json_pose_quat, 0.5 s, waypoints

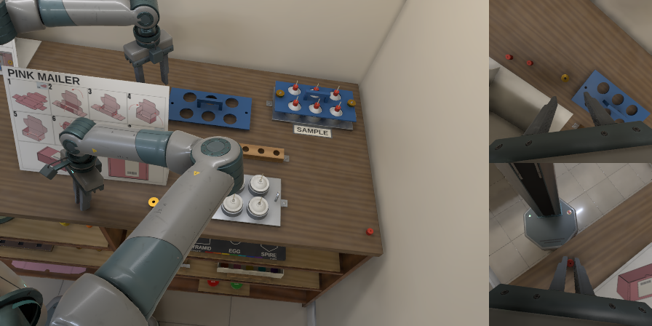R 349 140 17, -25 7 -96, 26 97 0, 16. L 732 204 131, 0 0 -100, 97 -26 0, 67. Base. Camera 171 -388 950, 50 22 -84, 55 -83 12
{"right": {"position": [0.349, 0.140, 0.017], "rotation": [0.131, -0.127, -0.983, -0.017], "gripper": 0.016}, "left": {"position": [0.732, 0.204, 0.131], "rotation": [0.000, -0.794, -0.608, 0.000], "gripper": 0.067}, "base": [0.000, 0.000, 0.000]}

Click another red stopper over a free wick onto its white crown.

{"right": {"position": [0.361, 0.123, 0.051], "rotation": [0.129, -0.128, -0.983, -0.015], "gripper": 0.000}, "left": {"position": [0.732, 0.203, 0.131], "rotation": [-0.003, -0.792, -0.610, 0.005]}, "base": [0.000, -0.001, 0.000]}
